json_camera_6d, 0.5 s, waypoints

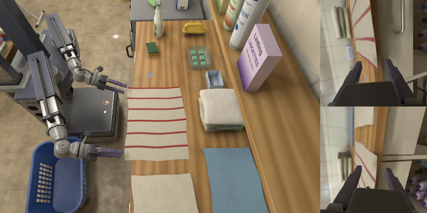R -188 218 887, 92 16 34, -38 49 78, 50. L -205 -99 1079, 92 28 28, -38 49 78, 50. Camera 1769, 0 -52 -86
{"right": {"position": [-0.188, 0.218, 0.887], "rotation": [0.040, 0.856, -0.516, -0.380, 0.491, 0.784], "gripper": 0.050}, "left": {"position": [-0.205, -0.099, 1.079], "rotation": [-0.084, 0.823, -0.561, -0.385, 0.493, 0.780], "gripper": 0.050}}

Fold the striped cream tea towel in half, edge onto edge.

{"right": {"position": [-0.157, 0.220, 0.893], "rotation": [0.040, 0.857, -0.514, -0.404, 0.485, 0.776], "gripper": 0.050}, "left": {"position": [-0.174, -0.097, 1.085], "rotation": [-0.083, 0.823, -0.562, -0.407, 0.487, 0.773], "gripper": 0.050}}
